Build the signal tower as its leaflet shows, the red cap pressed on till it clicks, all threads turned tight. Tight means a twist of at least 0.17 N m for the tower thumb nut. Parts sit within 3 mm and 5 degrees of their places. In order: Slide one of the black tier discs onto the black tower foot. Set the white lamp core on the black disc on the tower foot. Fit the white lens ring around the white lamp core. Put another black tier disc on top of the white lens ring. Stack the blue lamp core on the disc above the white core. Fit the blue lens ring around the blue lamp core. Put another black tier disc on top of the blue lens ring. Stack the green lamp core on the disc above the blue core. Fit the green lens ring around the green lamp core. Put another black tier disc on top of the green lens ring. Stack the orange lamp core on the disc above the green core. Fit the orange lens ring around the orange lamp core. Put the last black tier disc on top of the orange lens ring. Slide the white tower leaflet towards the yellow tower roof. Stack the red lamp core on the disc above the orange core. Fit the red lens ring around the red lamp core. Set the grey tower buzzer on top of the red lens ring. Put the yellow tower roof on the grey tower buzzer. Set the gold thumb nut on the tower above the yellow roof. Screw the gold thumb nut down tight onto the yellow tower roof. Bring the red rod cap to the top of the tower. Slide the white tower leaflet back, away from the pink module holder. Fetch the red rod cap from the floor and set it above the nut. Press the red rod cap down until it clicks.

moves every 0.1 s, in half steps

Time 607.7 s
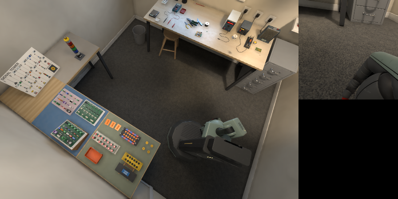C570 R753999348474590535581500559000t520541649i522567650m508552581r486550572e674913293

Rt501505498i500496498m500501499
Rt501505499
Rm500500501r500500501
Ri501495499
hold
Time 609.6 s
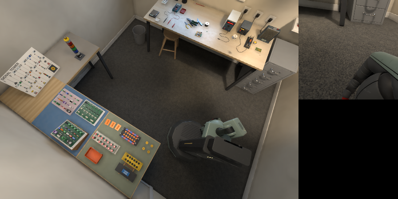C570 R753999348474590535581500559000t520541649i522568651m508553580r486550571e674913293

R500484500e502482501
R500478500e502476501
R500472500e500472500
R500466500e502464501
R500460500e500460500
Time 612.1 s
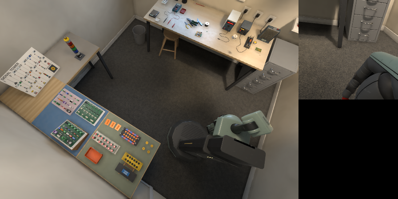C570 R753953348474590535581500559000t520541649i522568651m508553580r486550571e673861293

R500460500e502460501
R500460500e502460501
R500458500e500460500
R500460500e500460500
R500462500e502460501
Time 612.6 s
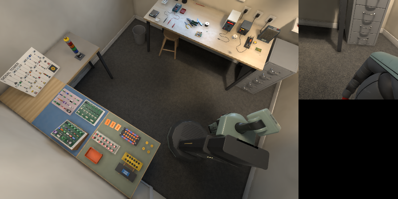C570 R753941348474590535581500559000t520541649i522568651m508553580r486550571e673850293

R500460500e500460500
R500458500e500460500
R500458500e500460500
R500462500e502460501
R500464500e502460501
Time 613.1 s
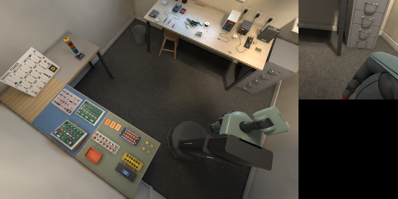C570 R753930348474590535581500559000t520541649i522568651m508553580r486550571e673839293

R500460500e500460500
R500460500e500460500
R498460499e500460500
R500458500e500458500
R500458500e500458500
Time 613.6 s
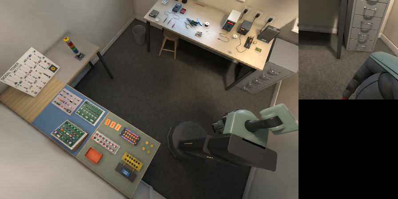C570 R753919348474590535581500559000t520541649i522568651m508553580r486550571e673828293

R500458500e500458500
R499460502e502458501
R499464502e504458501
R500470500e508458501
R500476500e506466500
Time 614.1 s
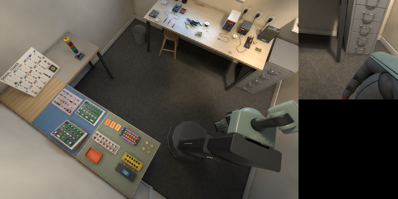C570 R753909348474590535581500559000t520541649i522568651m508553580r486550571e674816293

R500482500e502478501
R500488500e500490500
hold
hold
hold
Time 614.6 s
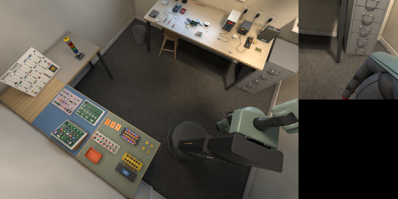C570 R753907348474590535581500559000t520541649i522568651m508553580r486550571e674813293

R506486519492488497500
R513474541485474494500
R519466552482470491500t502505499
R517466553482470491500
R516462555480470491500m500500501
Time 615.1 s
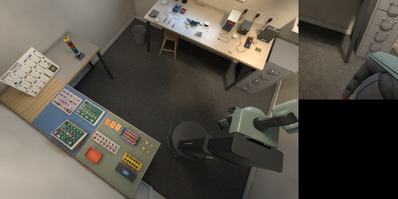C570 R757900359474595516565505576000t521541649i522568651m508553580r486550571e680811298

R518460556479472488500
R518458556479474488500
R517454557479474488500
R520448563478474485500
R519444564476476483500
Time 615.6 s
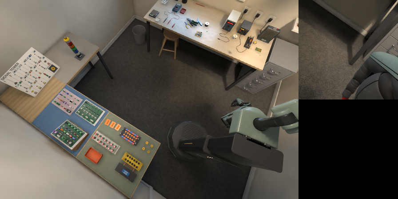C570 R763887374486598489545516588000t521541649i522568651m508553581r486550571e688806310

R518438566476478483500
R517432570477480481500
R516426574478482479500
R514422573479484477500
R511420574480486478500
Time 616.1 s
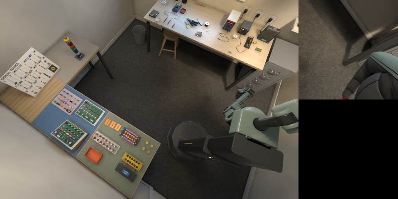C570 R768867393509594468534528590000t521541649i522568651m508553581r486550571e692799325

R507418573482488479500
R502418571485490477500
R499416568487492478500
R495416566487494478500
R493414566489496479500
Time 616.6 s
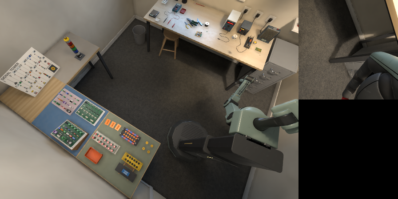C570 R769844411531585457533533588000t521541649i522568651m508553581r486550571e692791341

R487414564490498479500
R484414562493498478500
R481414559493498478500
R477412558495498479500
R473412556497498480500
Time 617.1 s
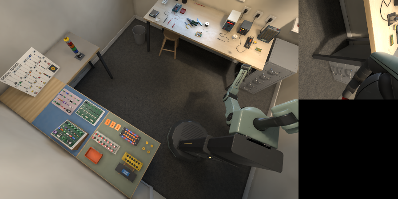C570 R764819428548574453538531587000t521541649i522568651m508553581r486550571e688782354

R472412554497500480500
R469412550497502480500
R465412549499502480500
R462410546500502483500
R460410545500502483500
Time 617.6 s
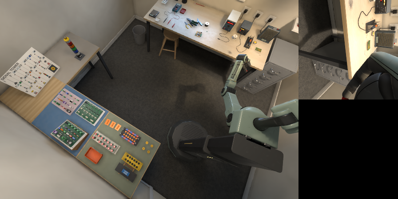C570 R756794441559564451545524586000t521541649i522568651m508553581r486550571e681773365

R457412542501502481500
R454412538502502482500
R453410536504502482500
R450410533504504482500
R448412530504504482500
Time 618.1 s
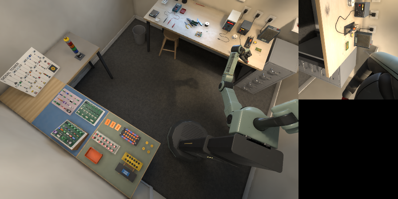C570 R743769451568555451550513585000t521541649i522568651m508553581r486550571e672764375

R447412528506504485500
R445412522506504485500
R441412521508504484500
R440412518508504484500
R439414514507504486500t500506498i501493497m500500499
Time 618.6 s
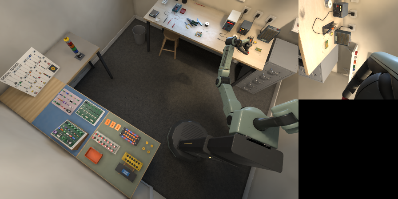C570 R727745457574548453554500584000t521541649i522568651m508553581r486550571e661754382

R443418511507506488500t500505499i501494498m500500498r500500499
R446424508509506488500t500506498i501493498
R456438505508504490500t500505499i500495499m500500499
R465456502505502493500
R483476500m500500501
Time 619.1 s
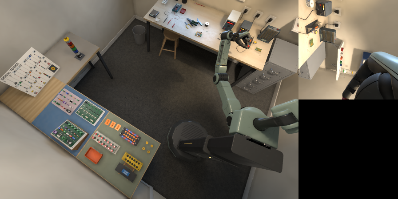C570 R715728459576545453557489582000t520541649i522568650m508553579r486550570e653746386

R496494501r500500501
hold
hold
E502500
E518499
E547497
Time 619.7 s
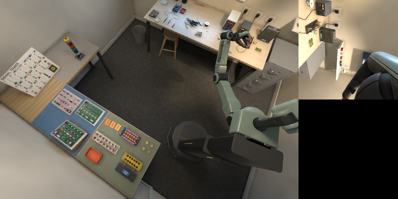C570 R715728459576545453557490582000t520541649i522568650m508553580r486550571e652745386

E581495
E609493
E624492
E621492
E601493
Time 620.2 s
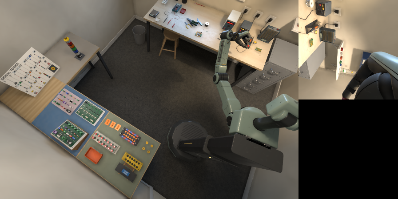C570 R715728459576545453557490582000t520541649i522568650m508553580r486550571e652745386

E567496
hold
hold
hold
hold
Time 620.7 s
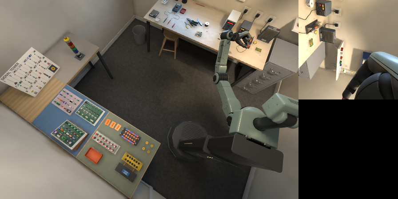C570 R715728459576545453557490582000t520541649i522568650m508553580r486550571e652745386

hold
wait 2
B502500503
B506500508
B511500516
R499502503499500498500 B517500524
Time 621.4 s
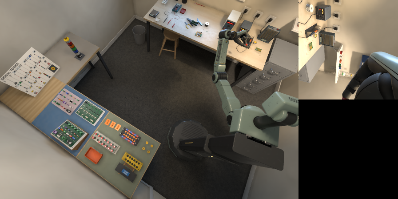C570 R710727464578545456554490584000t520541649i522568650m508553580r486550571e650745389

R497502503 B522501531
B527501538
B531501543
B535502548
R499502502 B538502554
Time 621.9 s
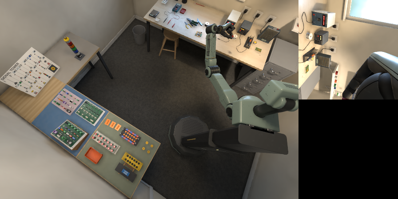C570 R683727489584544469539489591000t520541649i522568650m508553580r486550571e637745403

B542502558
B544503561
B546503564
B547503564
B547503565
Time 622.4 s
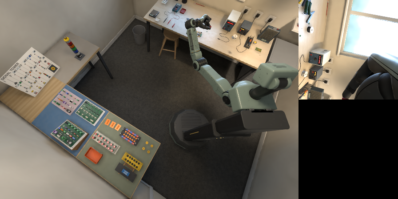C570 R636728517589544490516489598000t520541649i522568650m508553580r486550571e613745422

B547503567
R498498498 B547503565
B546503563
B544503561
B541503557
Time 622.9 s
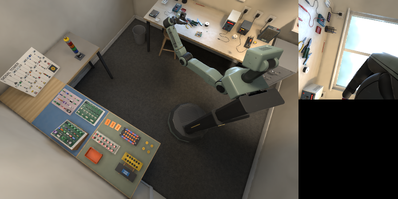C570 R582728532589544512492490599000t520541649i522568650m508553580r486550571e584745435

B538502552
B535502547
Rt502505498 B531502543
R502500501 B526502537
Rm500500501 B521501529
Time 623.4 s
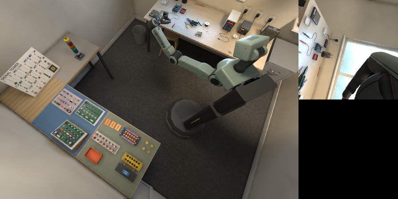C570 R545728535586544527475490596000t521541649i522568651m508553580r486550571e561745440

Ri501494498 B517501521
Rt500505499m500500499r500500499 B512501516
R506498501i501495498m500500499 B506501509
R504498500r500499500 B502501505
B504501505
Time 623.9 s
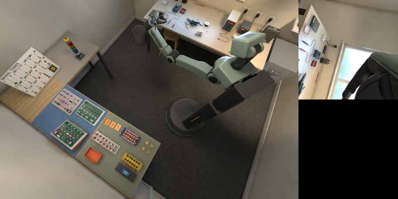C570 R537727536585544530472489595001t521541649i522567650m508553580r486550571e555745441

Rm500500501r500500501 B509501509
B514501511
Rt501506498i501494498 B519501511
Rt500505499i500495499m500500499r500500499 B524501513
B528501515
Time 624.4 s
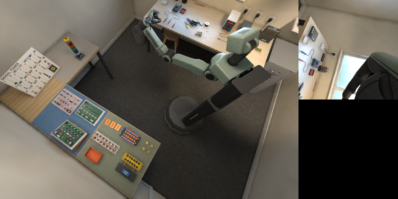C570 R522727538583544535466489593000t521541649i522568650m508553580r486550571e546745444

Rm499500500r500499500 B532501517
Ri501495498m500500501r500500501 B537501520
R497502501 B541501523
B545501526
B548501529
